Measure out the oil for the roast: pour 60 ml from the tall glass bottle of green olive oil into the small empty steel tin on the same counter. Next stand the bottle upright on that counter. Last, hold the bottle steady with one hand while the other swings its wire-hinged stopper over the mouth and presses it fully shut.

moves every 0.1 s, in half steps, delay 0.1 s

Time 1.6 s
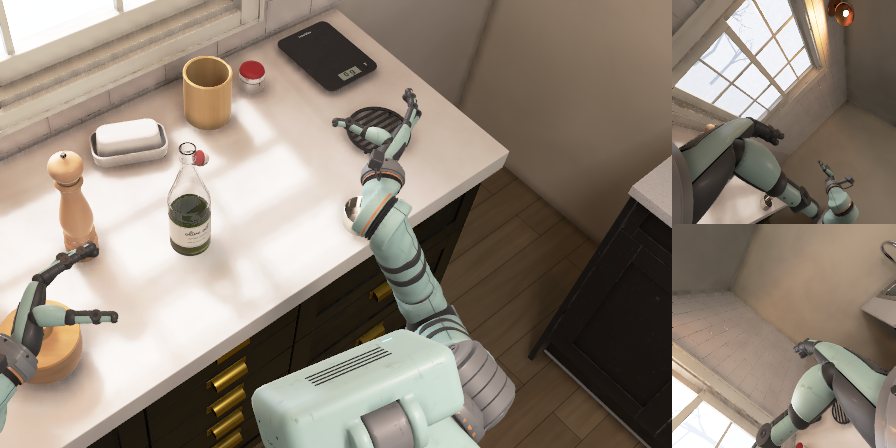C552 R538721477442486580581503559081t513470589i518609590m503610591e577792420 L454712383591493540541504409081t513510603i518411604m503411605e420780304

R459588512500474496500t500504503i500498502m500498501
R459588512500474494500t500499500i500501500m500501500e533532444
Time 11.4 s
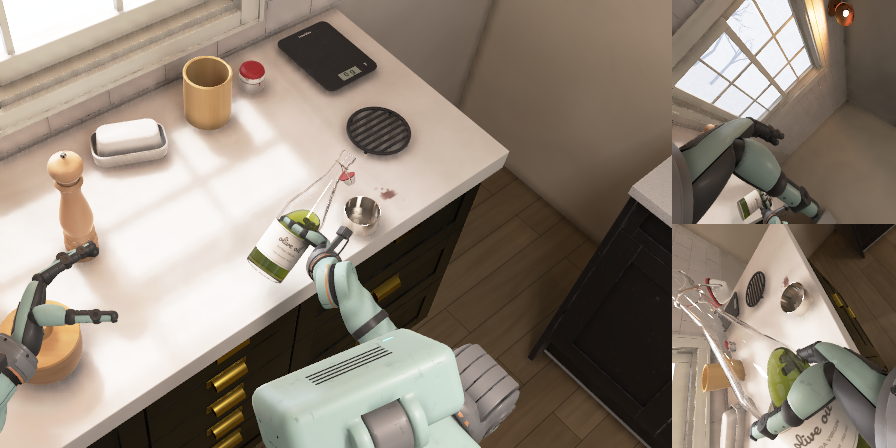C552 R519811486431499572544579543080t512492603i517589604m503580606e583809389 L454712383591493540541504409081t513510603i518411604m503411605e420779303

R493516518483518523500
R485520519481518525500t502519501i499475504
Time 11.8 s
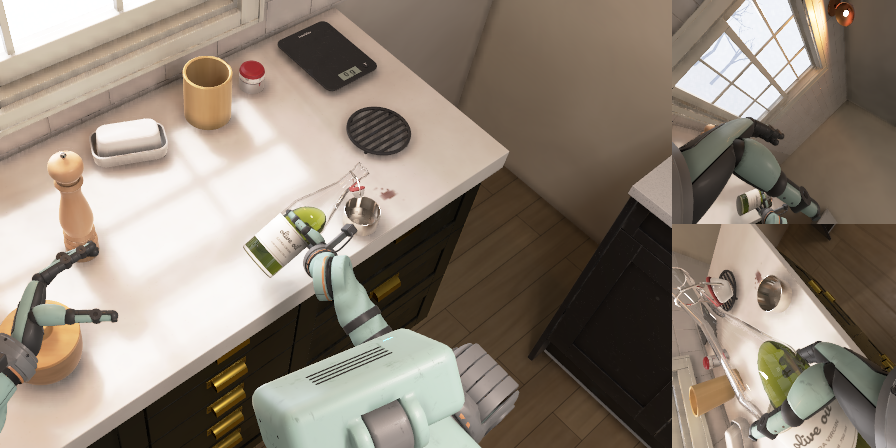C552 R518816490442499581534590526080t513492603i517589604m503581606e575810389 L453712383591492540541504409081t513510603i518411604m503411605e420779303

R483518515485516523500e483492527
R489514515485514519500e489490527
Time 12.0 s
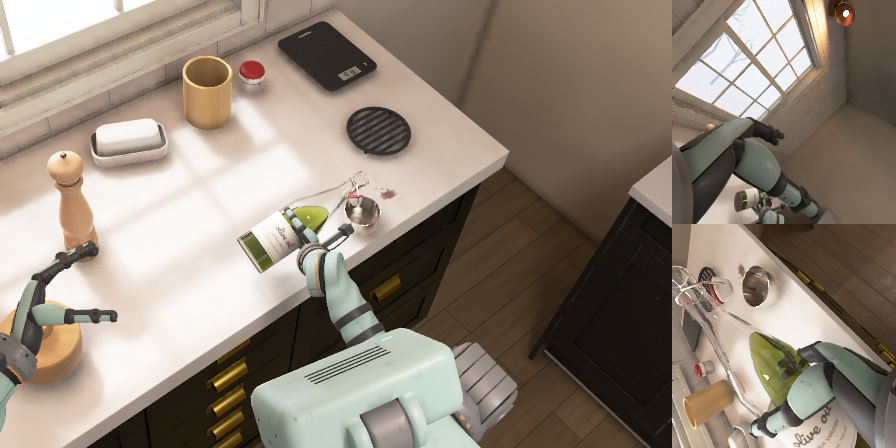C552 R516818493448498585527595518078t513494604i517588604m503581606e572810391 L453712383591492540541504409081t513510603i518411604m503411605e420779303

R491510511487512517500e487492521
R494502504
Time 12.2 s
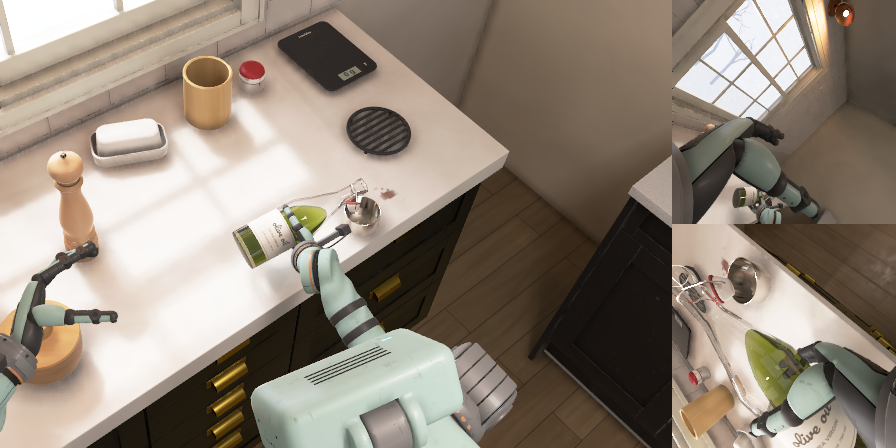C552 R515821495453499588520597511078t514494604i517588604m503581606e570809394 L453712383591492540541504409081t513510603i518411604m503411605e420779303

R498498500498502504500t499516501i500476504m501481498
Rt500531502i500473502m501481497
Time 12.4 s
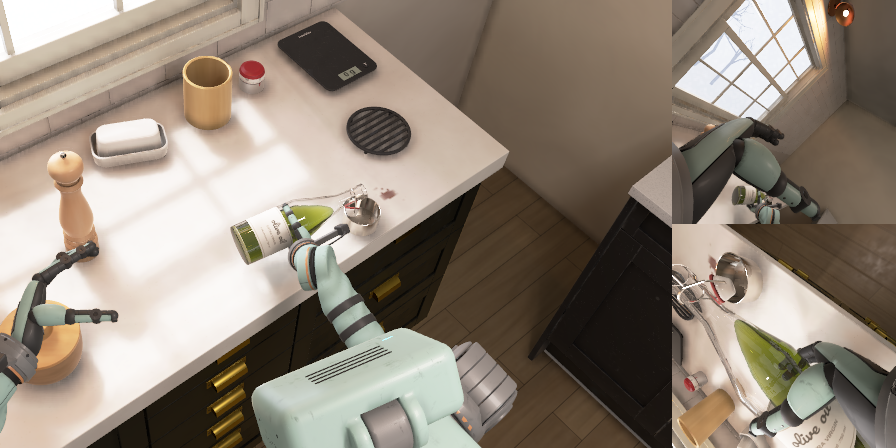C552 R514822496455500589517598508078t514494604i517588604m503581606e569808395 L453712383591493540541504409081t513510603i518411604m503411605e420779303

hold
hold
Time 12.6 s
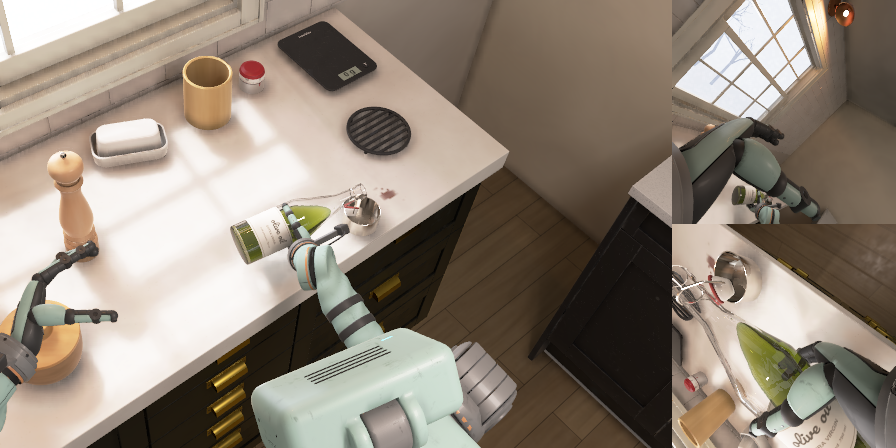C552 R514822496456500590516598508078t513494604i517587605m504581606e569808395 L453712383591492540541504409081t513510603i518411604m503411605e420779303

R502494496498500500500t501535502i500475501m500479497
hold
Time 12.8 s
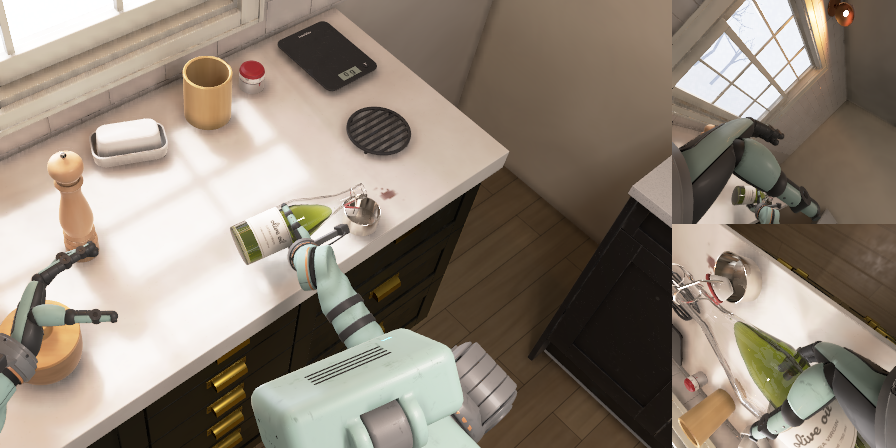C552 R514822496455500590516598508077t512492603i517583605m504581606e569808395 L453712383591492540541504409081t513510603i518411604m503411605e420779303

hold
hold
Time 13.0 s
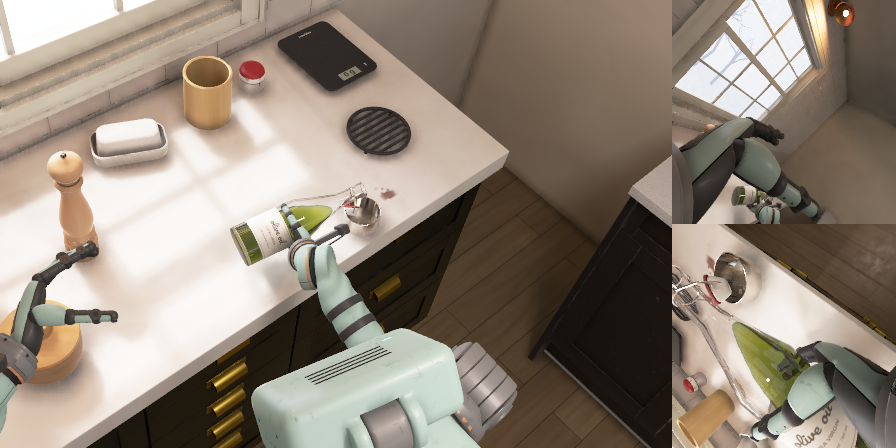C552 R514822496455500590516598508077t511492603i518582605m504581606e569808395 L453712383591493540541504409081t513510603i518411604m503411605e420779303

hold
hold
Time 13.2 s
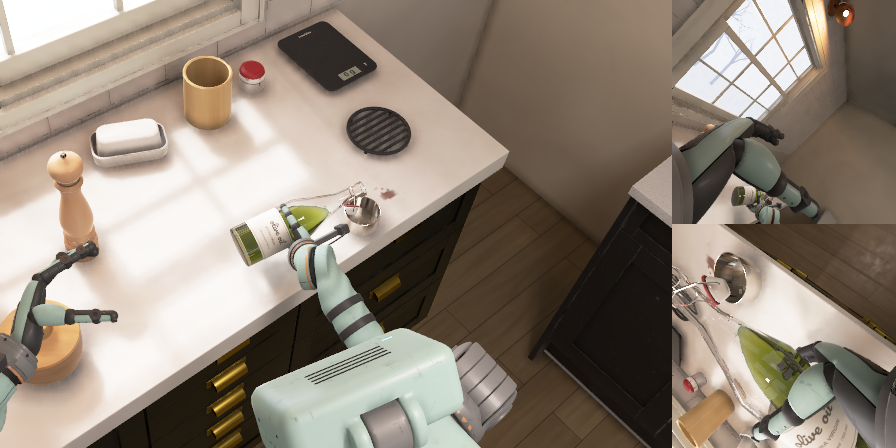C552 R514822496455500590516598508077t510492603i518582605m504581606e569808395 L453712383591492540541504409081t513510603i518411604m503411605e420779304

hold
hold
